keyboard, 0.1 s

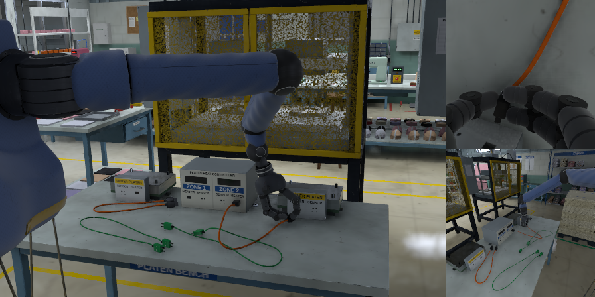R 196 675 1635, 34 94 -4, -89 33 31, 8, tips 0 -40 170, 15 -12 158, -15 -7 161. Base. Camera 700, -1 24 97, 100 3 0

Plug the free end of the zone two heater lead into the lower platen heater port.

> d1 f2 x8
